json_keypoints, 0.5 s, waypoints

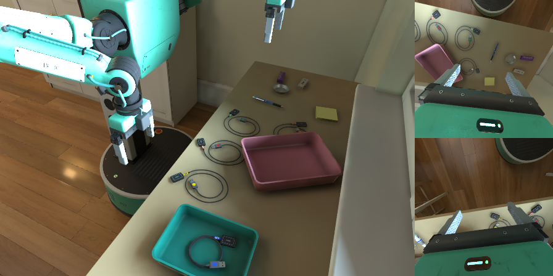R 368 -468 118, 0 0 -100, 0 100 0, 110. L 581 -2 308, 0 0 -100, 0 100 0, 110. Camera 773 -884 629, -32 68 -66, 90 43 1
{"right": {"points": [367.7, -468.4, 238.3, 367.6, -533.3, 118.3, 367.5, -403.3, 118.3]}, "left": {"points": [581.4, -2.3, 428.4, 581.1, 62.8, 308.4, 581.2, -67.2, 308.3]}}

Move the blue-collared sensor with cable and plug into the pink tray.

{"right": {"points": [376.1, -483.4, 239.8, 374.8, -547.8, 119.5, 382.7, -418.0, 120.2]}, "left": {"points": [581.9, -2.1, 428.5, 581.6, 63.0, 308.5, 581.7, -67.0, 308.4]}}
